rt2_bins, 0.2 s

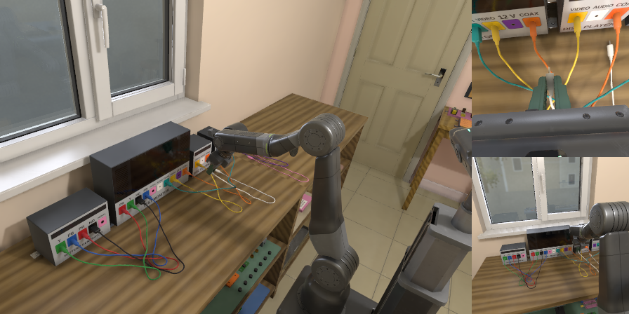R 633 -99 108, 42 -1 -91, -1 -100 0, 10. Base. Camera 7 811 851, 42 -74 -52, -83 -55 11

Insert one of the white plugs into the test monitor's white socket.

0 132 163 128 128 128 128 255 128 128 128
